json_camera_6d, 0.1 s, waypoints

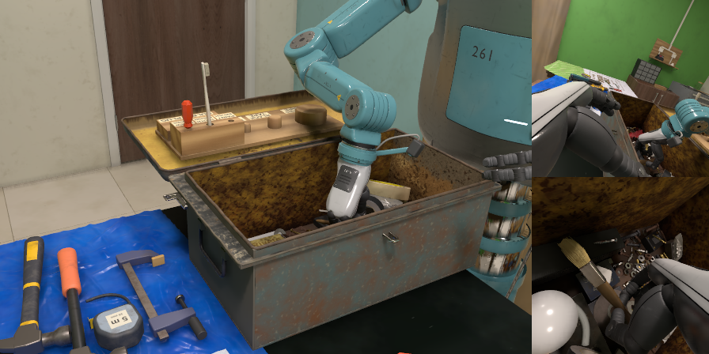R 152 99 951, 18 71 68, -61 62 -49, 0, tips 18 36 106, 19 54 108, 7 45 63. L 351 -23 755, -61 3 80, 78 -16 60, 96, tips 15 12 123, 21 -106 124, 4 -106 125. Base. Camera 1321, 2 -89 -45
{"right": {"position": [0.152, 0.099, 0.951], "rotation": [0.775, 0.328, -0.541, -0.607, 0.624, -0.492], "gripper": 0.000, "thumb": [0.018, 0.036, 0.106], "index": [0.019, 0.054, 0.108], "middle": [0.007, 0.045, 0.063]}, "left": {"position": [0.351, -0.023, 0.755], "rotation": [-0.140, -0.987, -0.075, 0.783, -0.156, 0.602], "gripper": 0.096, "thumb": [0.015, 0.012, 0.123], "index": [0.021, -0.106, 0.124], "middle": [0.004, -0.106, 0.125]}, "base": [0.000, 0.000, 0.000]}

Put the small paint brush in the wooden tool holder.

{"right": {"position": [0.152, 0.094, 0.948], "rotation": [0.774, 0.328, -0.543, -0.608, 0.624, -0.490], "gripper": 0.001, "thumb": [0.019, 0.040, 0.104], "index": [0.020, 0.050, 0.105], "middle": [0.007, 0.045, 0.063]}, "left": {"position": [0.351, -0.022, 0.755], "rotation": [-0.140, -0.987, -0.075, 0.783, -0.157, 0.602], "gripper": 0.096, "thumb": [0.015, 0.012, 0.123], "index": [0.021, -0.106, 0.124], "middle": [0.004, -0.106, 0.125]}, "base": [0.001, -0.001, 0.001]}
